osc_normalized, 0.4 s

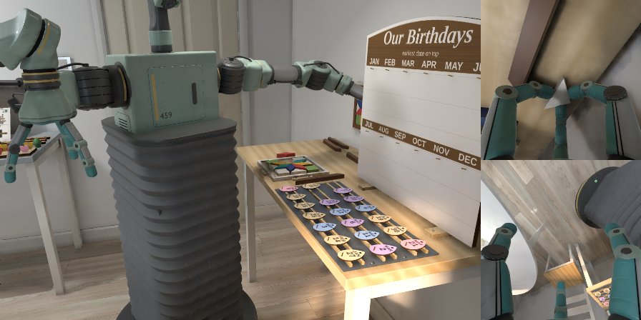R 276 -352 258, 0 0 -100, 0 100 0, 142, tips 0 -82 147, 71 41 147, -71 41 147. L 287 755 5, 2 3 -100, -53 85 2, 24, tips 0 20 132, 18 -10 132, -17 -10 132. Base. Camera 1009 -447 468, -77 56 -31, 59 80 -4

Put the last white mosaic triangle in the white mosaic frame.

[0.000, 0.000, 0.000, 0.000, 0.000, 0.000, -1.00, 0.000, 0.000, 0.000, 0.000, 0.000, 0.000, 0.000, 0.000, 0.000, 0.005, 0.005, 0.026, 0.000, 0.000, 0.000, 0.70, 0.000, 0.000, 0.000, 0.004, 0.002, 0.006, -0.004, 0.003, 0.006, 0.000, 0.000, 0.000]
